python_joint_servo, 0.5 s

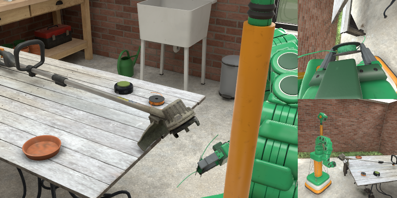R joints 42 20 -17 29 -108 -28 51, 433 20 742, -12 93 -36, 60 -22 -77, 78. Camera -594 475 1574, 87 -22 -44, -24 -97 0
arm.servo_j([0.730, 0.345, -0.296, 0.505, -1.882, -0.494, 0.890])
arm.gripper.move(0.078)

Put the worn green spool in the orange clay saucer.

arm.servo_j([0.634, 0.233, -0.374, 0.559, -1.971, -0.503, 0.613])
arm.gripper.move(0.068)
